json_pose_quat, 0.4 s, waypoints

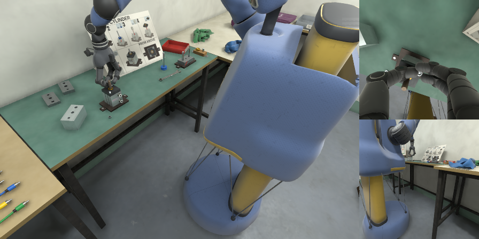R 638 224 893, 0 0 -100, 19 -98 0, 0, tips 0 -13 159, 15 2 156, -15 15 161. Base. Camera -19 752 1420, 33 -64 -69, -87 -49 4
{"arm": {"position": [0.638, 0.224, 0.893], "rotation": [0.001, 0.995, 0.098, 0.001], "gripper": 0.000, "thumb": [0.000, -0.013, 0.159], "index": [0.015, 0.002, 0.156], "middle": [-0.015, 0.015, 0.161]}, "base": [0.000, 0.000, 0.000]}

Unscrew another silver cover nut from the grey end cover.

{"arm": {"position": [0.639, 0.222, 0.893], "rotation": [-0.001, 1.000, -0.030, 0.003], "gripper": 0.005, "thumb": [0.000, -0.017, 0.159], "index": [0.015, 0.006, 0.156], "middle": [-0.015, 0.018, 0.162]}}
